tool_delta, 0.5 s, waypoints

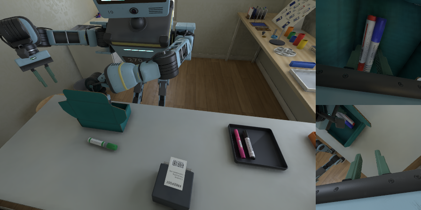R -480 372 519, 21 95 -21, -72 1 -70, 30. L -282 575 467, -3 97 -22, 16 22 96, 33. Base. Camera 1359, -2 71 70, 100 2 0

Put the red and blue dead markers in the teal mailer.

L500500500500500500515 B500500500
